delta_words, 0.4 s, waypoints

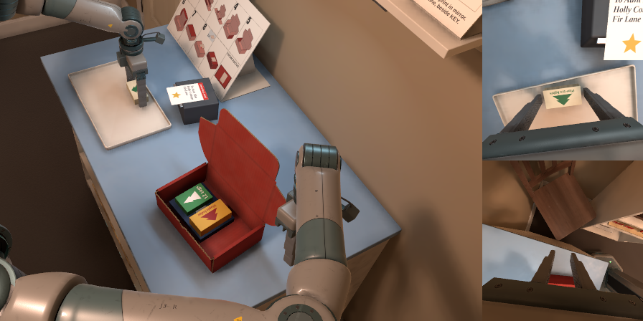R 201 937 507, 2 99 -16, -77 -8 -63, 39. L -239 1120 1161, 0 100 0, 43 0 -90, 106. Base. Camera 1900, 7 78 62, 100 -8 0

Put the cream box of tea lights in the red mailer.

R right 0 tipaway 0 L up 4 tipaway 0 close 28 B500500500
